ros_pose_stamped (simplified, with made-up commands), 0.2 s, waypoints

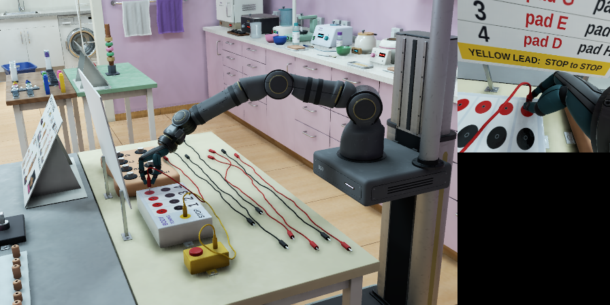R 698 -159 858, 23 56 -80, 94 -34 3, 2, tips 13 29 105, 13 49 106, 6 37 55. Base. Camera 988 1277 1456, -34 -88 -34, -93 37 -4
pose: {position: {x: 0.6984, y: -0.1594, z: 0.8579}, orientation: {x: -0.775, y: -0.548, z: -0.266, w: 0.170}}
gripper: {position: 0.0017}
thumb: {thumb_x: 0.0129, thumb_y: 0.0290, thumb_z: 0.1045}
index: {index_x: 0.0131, index_y: 0.0495, index_z: 0.1056}
middle: {middle_x: 0.0056, middle_y: 0.0370, middle_z: 0.0546}
base: {forward: 0.0000, left: 0.0000, turn_left: 0.000}

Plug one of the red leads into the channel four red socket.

pose: {position: {x: 0.6992, y: -0.1591, z: 0.8511}, orientation: {x: -0.775, y: -0.548, z: -0.265, w: 0.170}}
gripper: {position: 0.0000}
thumb: {thumb_x: 0.0135, thumb_y: 0.0342, thumb_z: 0.1031}
index: {index_x: 0.0136, index_y: 0.0445, index_z: 0.1042}
middle: {middle_x: 0.0055, middle_y: 0.0371, middle_z: 0.0547}
